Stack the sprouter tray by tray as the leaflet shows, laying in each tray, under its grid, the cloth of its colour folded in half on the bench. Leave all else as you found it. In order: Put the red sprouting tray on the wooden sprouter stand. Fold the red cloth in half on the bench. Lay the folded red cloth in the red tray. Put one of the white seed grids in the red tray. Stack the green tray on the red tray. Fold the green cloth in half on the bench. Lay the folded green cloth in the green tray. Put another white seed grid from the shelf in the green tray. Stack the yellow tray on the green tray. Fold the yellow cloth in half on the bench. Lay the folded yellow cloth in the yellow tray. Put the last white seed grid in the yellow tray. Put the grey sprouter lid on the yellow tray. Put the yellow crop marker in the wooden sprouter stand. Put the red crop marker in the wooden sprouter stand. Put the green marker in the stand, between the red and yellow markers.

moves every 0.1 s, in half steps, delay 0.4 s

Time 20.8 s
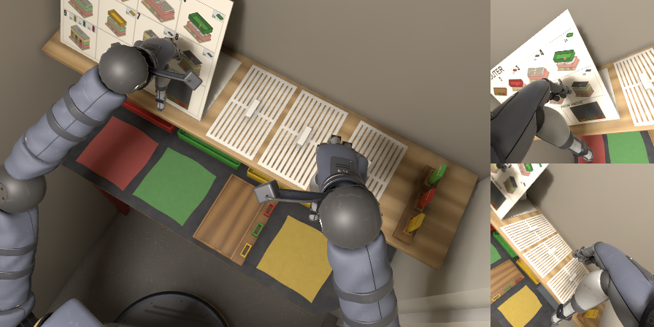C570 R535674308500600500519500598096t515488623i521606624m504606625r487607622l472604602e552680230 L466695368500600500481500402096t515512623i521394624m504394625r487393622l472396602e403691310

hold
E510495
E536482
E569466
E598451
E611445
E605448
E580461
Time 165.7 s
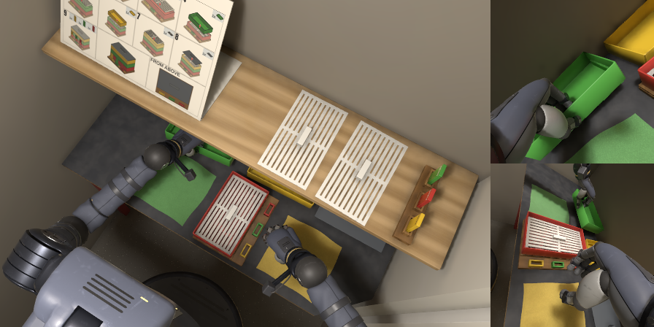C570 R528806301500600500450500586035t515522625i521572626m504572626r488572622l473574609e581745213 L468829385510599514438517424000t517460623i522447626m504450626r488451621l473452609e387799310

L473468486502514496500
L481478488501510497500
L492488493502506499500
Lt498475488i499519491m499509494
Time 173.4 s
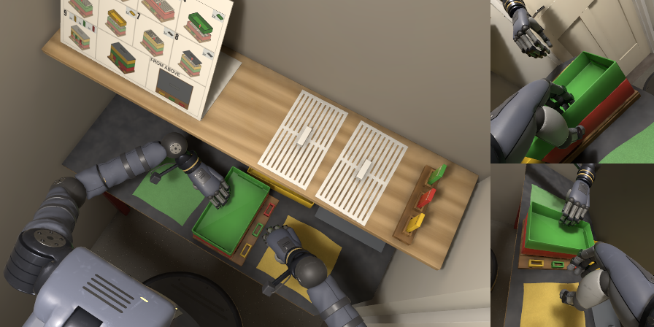C570 R528806301500600500450500586035t515522625i521572626m504572626r488572622l473574609e581745213 L483827343522596485430527567035t516478624i521428625m505429625r488430622l473428609e389785333

R492496502 L500480500501500502500
R484494505500498500500 L498458501502498503500
R468492512501494502500 L497436502503496505500
R452492521501492502500 L491430505504494507500
R434496529500488500500 L482452517505490509500
R420498537500484500500 L471484533503488510500
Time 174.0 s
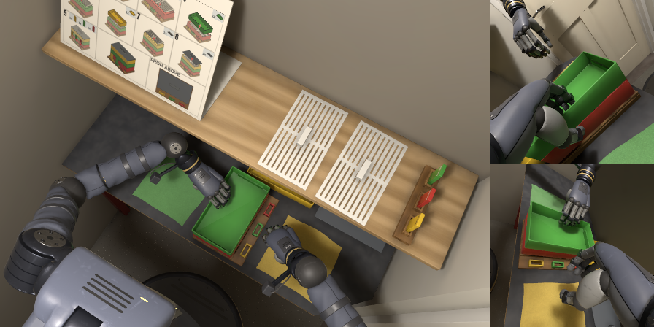C570 R528805301500600500450500586035t515522625i521572626m504572626r488572622l473574609e581745213 L483825342522596485430526567036t515479624i521428626m504428626r487428622l472426609e389785334

R415500540500484500500e482534593 L461500544503488510500
R415500540500486500500e476530595 L456502551503490510500
R416500542500486500500e468534592 L455502554502490508500
R416500542500486500500 L457502553502490508500
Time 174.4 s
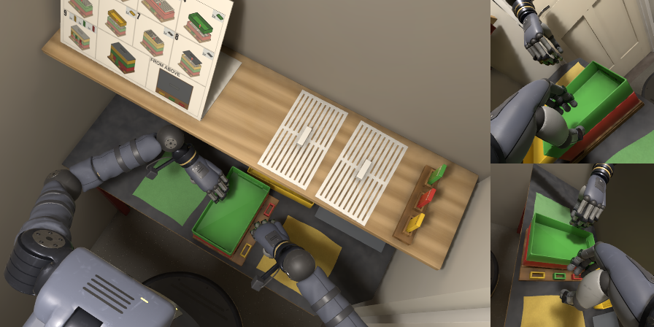C570 R518804305500600500445500583035t515522625i521572626m504572626r488572622l473574609e580750222 L481813344518598489426520564036t515478624i521428626m504428626r487428622l472426609e386781337

R417498544500486500500 L461504548505490509500
R417498544500486500500 L465504543505490509500
R417502544500486500500 L469508539504490507500
R418506543501488502500 L474512531503490505500
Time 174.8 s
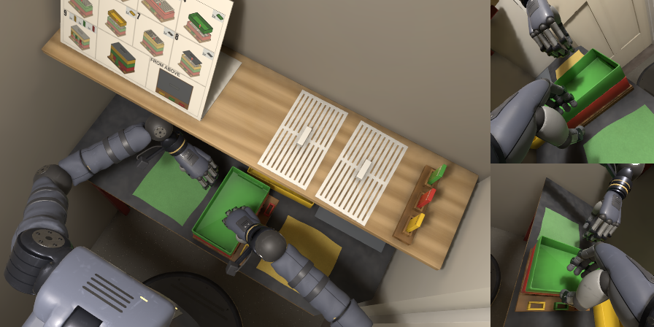C570 R499804314500600500435500576035t515522625i521572626m504572626r488572622l473574609e575758242 L472813355512599492420514558036t515478624i521428626m504428626r487428622l472426609e380777339

R419510544503488501500 L477520527503492505500
R420514546502488499500 L478526526503492505500
R420520546500488500500 L481532523503492505500
R422524545501490502500 L483536519503492505500
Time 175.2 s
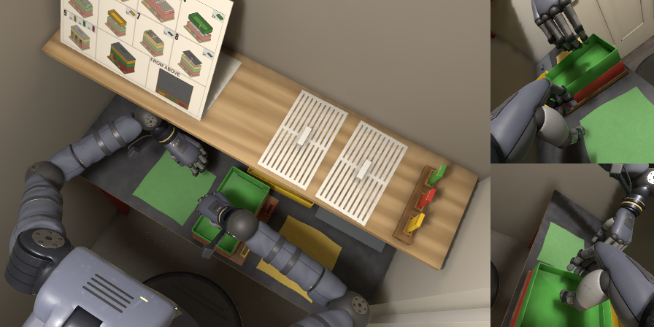C570 R481804324500600499428501569035t515522625i521572626m504572626r488572622l473574609e564763261 L464814365506600496415508552036t515478624i521428626m504428626r487428622l472426609e377774340

R426530543501490502500 L489538513503492505500
R428540539500490500500e432508542 L495540507503494505500
R437554534e435512531 L498540504502496503500
R448568530 L500538500
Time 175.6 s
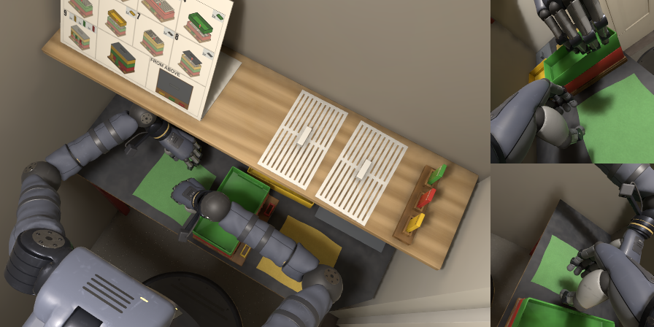C570 R464808334500600499422501562035t515522625i521572626m504572626r488572622l473574609e550766276 L459819370503600498412503547036t515478624i521428626m504428626r487428622l472426609e375774339

R458578524 L500534500
R469580518 L501532497
R479568512 L502526499
R485552506 L500518500
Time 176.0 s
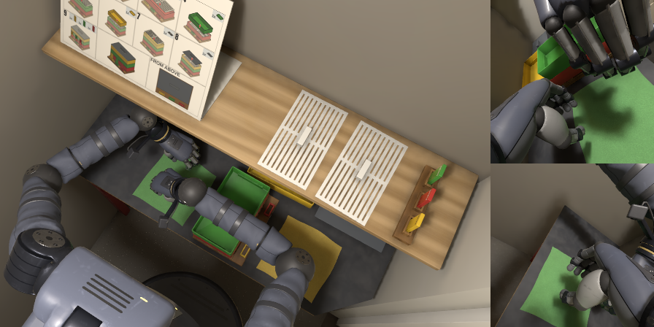C570 R449816342500600499418501557035t515522625i521572626m504572626r488572622l473574609e535768285 L458828373500600500410500543036t515478624i521428626m504428626r487428622l472426609e376775338

R493528504 L500508500
hold
hold
hold
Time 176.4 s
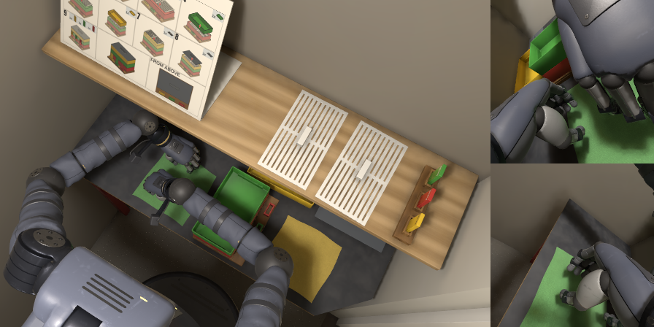C570 R441832347500600499418501557035t515522625i521572626m504572626r488572622l473574609e524774286 L458835373500600500409500542036t515478624i521428626m504428626r487428622l472426609e377778337

R502504499 L500506500
R500510500502498499500 L500512500
R500518500 L500518500
R501522497 L500522500
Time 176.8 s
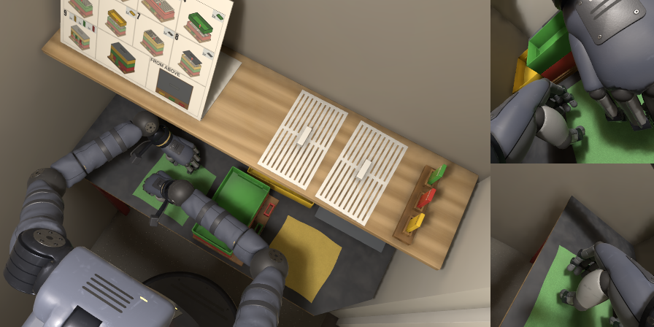C570 R440836347500600499418500557035t515522625i521572626m504572626r488572622l473574609e522775285 L458836373500600500409500542036t515478624i521428626m504428626r487428622l472426609e378778337

R502526496 L500526500
R501526497 L500524500501498502500
R500520500 L499520498
R500514500 L499514498
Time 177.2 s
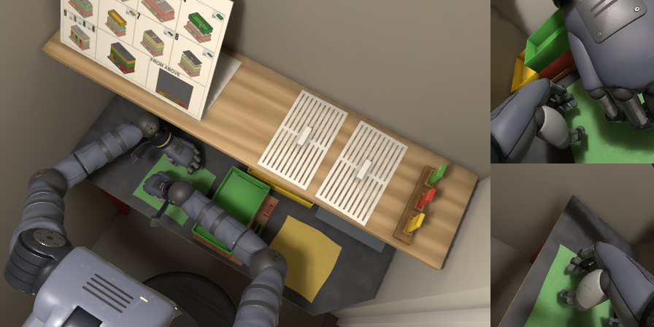C570 R440838347500600500418500557035t515522625i521572626m504572626r488572622l473574609e521776285 L458838373500600500409500542036t515478624i521428626m504428626r487428622l472426609e378779336

R500508500 L500508500
hold
hold
hold
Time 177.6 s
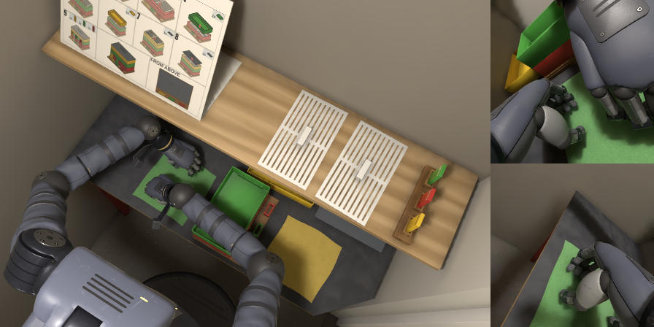C570 R441843347500600500418500557035t515522625i521572626m504572626r488572622l473574609e520778284 L458843373499600500409499542036t515478624i521428626m504428626r487428622l472426609e380780335

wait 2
R502502499 L500502500
R502506499 L500504500
R500508500 L502506499
R500508500 L500508500
R500510500
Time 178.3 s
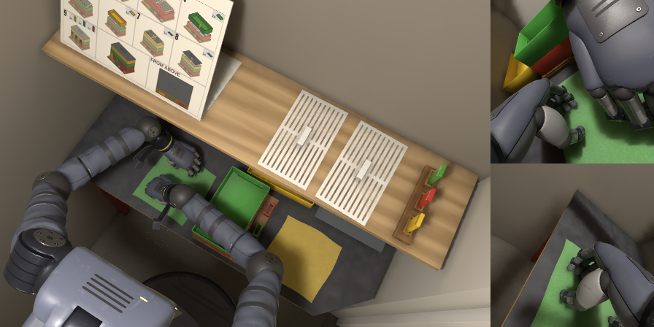C570 R441844347500600500418500557035t515522625i521572626m504572626r488572622l473574609e519778284 L458844373499600500409499542036t515478624i521428626m504428626r487428622l472426609e380780335

Ri500501500m501500500
Lm501498500
hold
Rt501502499
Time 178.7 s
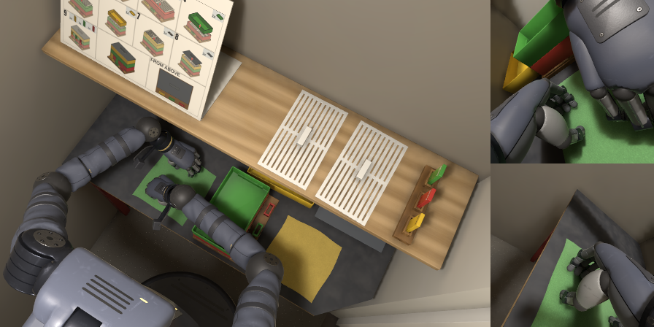C570 R441845347500600500418500557035t515521625i521571626m504572625r488572622l473574609e519778283 L458845373499600500409499542035t515478624i521429625m504429625r487428622l472426609e380781335

Ri500502500
R502508499t501506500i500496500m500496500r500495500l500495500 Lt500497500i500504500m500503500r500505500l500504500
Rt500505500i500495500m500495500 Lt500496500i500505500m499504500l500505500
Rt500505500r500495500l500495500 Lm499504500r500506500
R502510499t500501500i500494500m500495500r500495500l500495500 Lt499497500i500506500m500505500r500506500l500505500
Ri500498500m500495500r500495500l500495500 L496508500t499497500m500505500r500506500l500505500
R502510499499500498500i500498499m500495500r500495500 Li500501499m500505500r500506500l500506500
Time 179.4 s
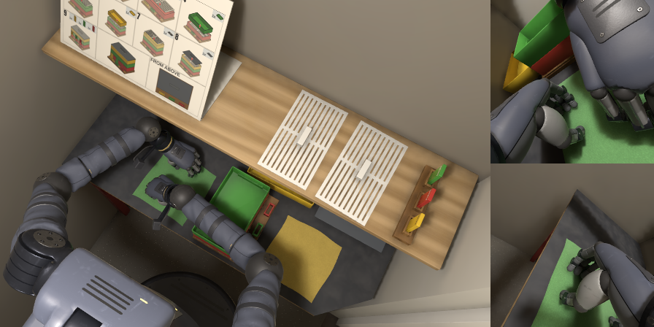C570 R441845347500600500418500557035t515521624i521571625m504571625r488571622l473573609e519778283 L458845373500600500409500542034t516478624i521429625m505428625r487429622l472427609e380781335

R503510498m500495500r500495500l500496500 Lt500497500m500505500r500506500l500506500
Rm500495500r500495500l500496500 Lt500497500i500501499m500505500r500506500l500506500
Ri500499500m500495500r500495500l500496500 Lt500496500i499500500m500505500r500506500l501506500
R502508499m500494500r500494500l500496500 Lt500496500i500499500m500505500r500506500l501506500
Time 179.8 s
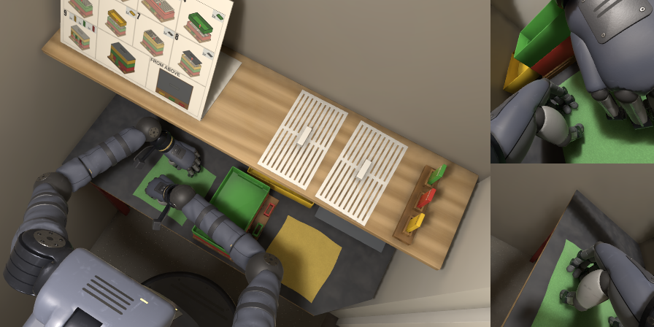C570 R440845347500600501418499557031t515521625i521569626m504565625r488564622l473566609e519778283 L458845372500600500409500542026t515474624i521432626m504434625r487437622l472433609e380781335

Rt501507499i500498500m500498499r500501500l500500501 Lt500496500m500500499r500506500l500506500
Rt502516497i500494499m500496498r500502500l500500501 L495510503t500496500m500500499r500506500l500506500
Rt502523494i500489497m500494497r500502500 Lt500496500r500506499l500506500
Rt502524493i500489497m500494497 L496508500t500496500i500499500l500505500
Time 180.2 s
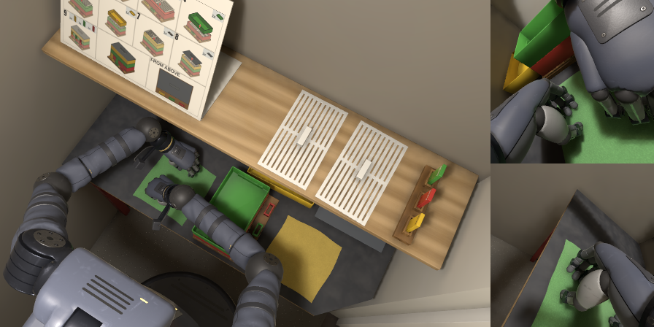C570 R440845347500600500418500557028t514522625i521568625m504561626r488558622l472561609e519778284 L458845372500600500409500542021t515470624i521431625m504438626r487444622l472440610e380781335

R503508501i499490497m500495498r500498500l500498499 L496508500t500495500i500499500
Ri499493499m500496500r500498500l500497499 Lt500495500i500499500m500499500
R504508500t500503499m500497500r500497500 Lt500495500i500499501
Rt501504499i500493499m500497500l500498500 L499506498t500494500
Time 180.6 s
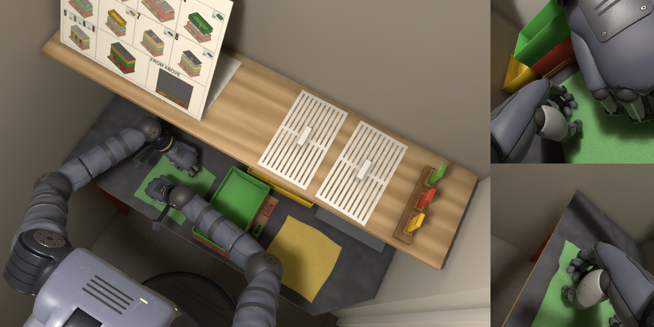C570 R440845347500600501418500557012t516534623i521565625m504557624r488558622l472560610e519778283 L458845372500600500409500542018t515466624i521430625m504438625r487451622l472448610e380781335

Rt501506499i500493498m500496499r500497500l500497500 Lt500493499i500499500
Rt501507498i500492497r500497500 Lt500493500
Rt501507498m500496499r500497500l500497500 L498508501t500494500
R504508500t501507497i500491497
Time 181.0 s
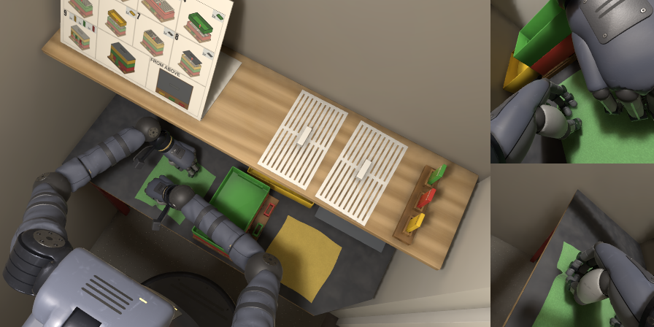C570 R440845347500600501417500556000t516545619i520559624m504552623r488556622l472558609e519779283 L458845373499600500409499541016t515463625i521428625m504438625r487453621l472451610e380781335

R504508500 Lt500496498i500502500m500501500r500484500l500490500
Rt501507497r500499500l500499500 Lt501486495i500508499m500505499r500486500l500487500
Ri499490497 Lt501478491i499512498m500507498
Rm500498500 L501506497t501478490i499512497
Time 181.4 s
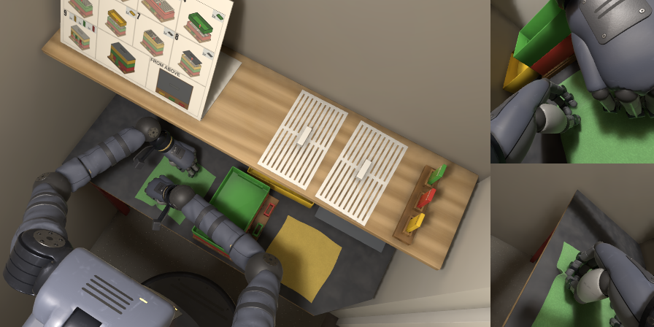C570 R440845347500600501418500557000t516546620i521559624m504549623r488553622l472555609e519779283 L458845373499600500409499541010t516457625i521428625m504437625r487453621l472451610e380781335

Rt500508497r500499500 Lt501488494i499510498
Rl501499500 Lt501492496i500510498m501504499r500502500l501501500
Ri499489497r500499500 L497506502i500510498
Rt501509497m501498499r500499500l500498500
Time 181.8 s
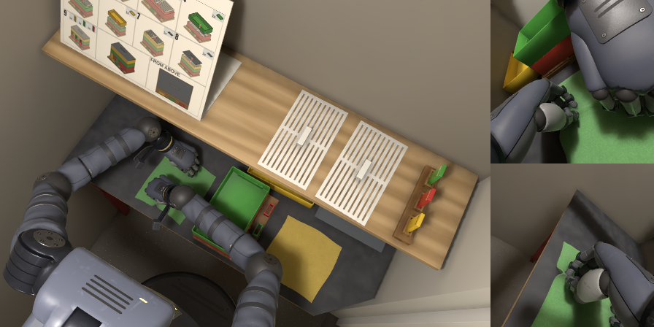C570 R440845347500600501418500557000t517546620i521559624m504548623r488551622l472553609e519779283 L458845373499600500409499542000t516445622i521431625m504441624r487440621l472440610e381781335

R504508500 Lt499512505i500498501m500500502r500502500l500504500
Ri500488496r500499500 Lm500502502r500504500l500506500
Rt501510496m500497499r500499500l500499500 Lm500503501r500504500
Lm500505500r500504500l500506499
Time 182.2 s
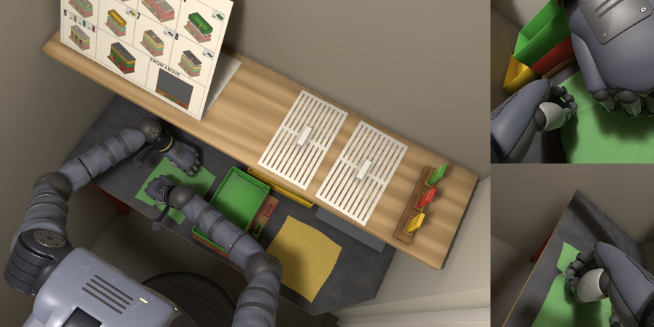C570 R440845347500600501418500557000t516546620i521559625m504547623r488550622l472553609e519779283 L458845372499600500409499542000t516441620i521432625m504443624r487440621l472439610e380781335

Rr500499500 Lt499500500i500501500m500501500r500499500l500502500
R503508498 Lt500491496i500506498m500503498r500499500l500497500
R500500500500500500500t501510496i498487496l500499500 L499502503500500500500t501483492i500510497m500505497
Rm500498499r500499499 Lt501481491i500512497m500506497
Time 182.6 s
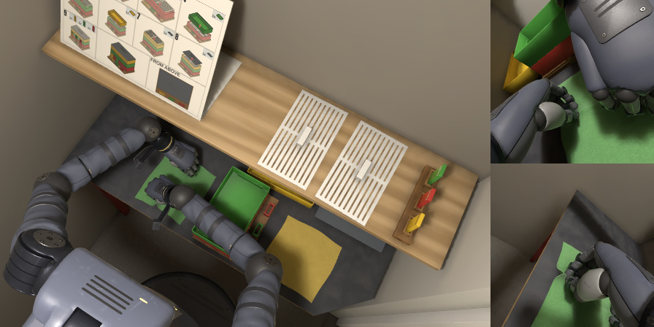C570 R440845347500600501418500557000t517546621i522559625m505546623r488549622l472551609e519779283 L458845372500600500409500542000t516450624i521432625m504444626r487444621l473444610e380781335

Rm500497499 L500500500t501485493i499508498
R501502502t501511495r500499500 Lt501487494i499509498
R501502502t501512495i499487495
L500498500t501489495i500509498
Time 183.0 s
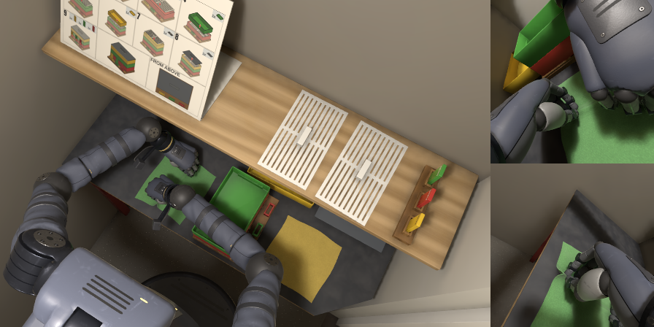C570 R440845347500600501418499557000t516547621i522558626m504545623r488548622l472550609e519779283 L458845373500600500409500542000t516446622i521436624m504445625r487444621l473444609e380781335

L498492501499500498500t500501499i500505498m500497500r500495501l499495500
Rm500497499 L498488501498500497500t499519503i500498500m500491500r500490501l500492500
L497492499498500497500t499529503i499493500m500485501r500485500l499486500
Lt500525503r500488500l499487500
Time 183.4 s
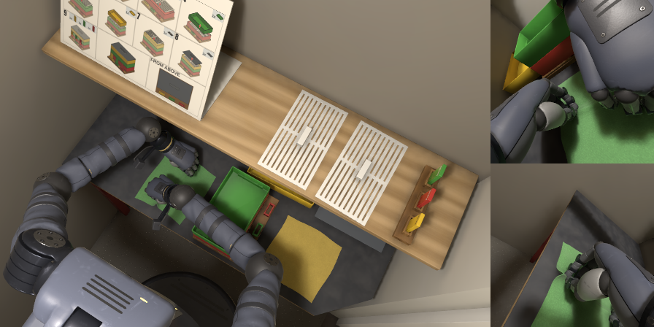C570 R440845347500600501418499557000t516546621i521558626m504545623r488547622l472549609e519779283 L458845372500600500409500542000t516443621i521435625m504448624r487444621l473443610e380781335

Ri500486495 Lt499521501m500488501l500491500
hold
hold
Rt502512495
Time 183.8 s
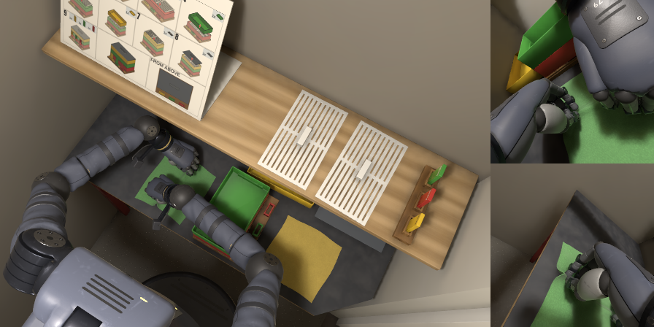C570 R440845347500600501418499557000t516546621i521558626m504544624r488547622l472549609e519779283 L458843372502600499409502542006t516457624i521434625m504440624r487435622l472435610e379780335

hold
Rm501497499
hold
hold
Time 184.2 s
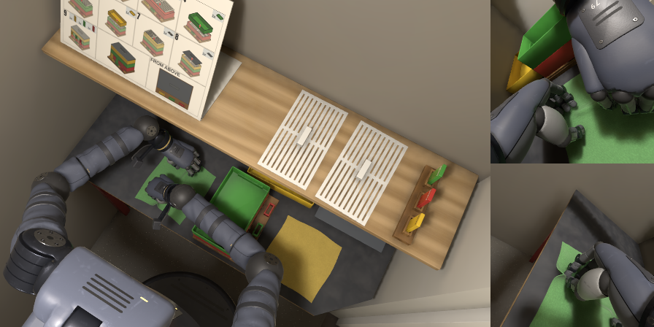C570 R440845348500600501418499557000t516547621i522557626m504544624r488547622l472549609e519779283 L458843372502600499409502542034t515477625i521428625m504428625r487428622l472426610e379780335

hold
L500506500
L501510502
L500508500
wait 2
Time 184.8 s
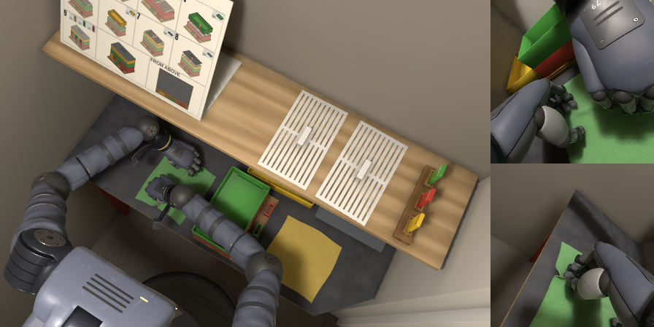C570 R440845348500600501418499557000t515549620i522554625m504544624r488547622l472549609e519779283 L458843372502600499409502542035t515478625i521428625m504428625r487428622l472426610e379780335

hold
hold
L500504500
hold
L500504500
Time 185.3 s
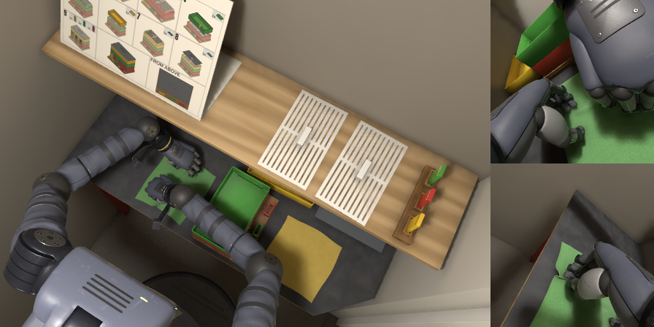C570 R440845347500600501418499557000t515549620i522554625m504544624r488547622l472549609e519779283 L458845373502600499409502542035t515478625i521428625m504428625r487428622l472426610e380781335

hold
hold
L500506500
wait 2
Lt500494500i500504500m500505500r500506500l501504500
hold
Lm500505500r500506500l500504500
Lt500493499i500504500m500505500r500506500l500505500
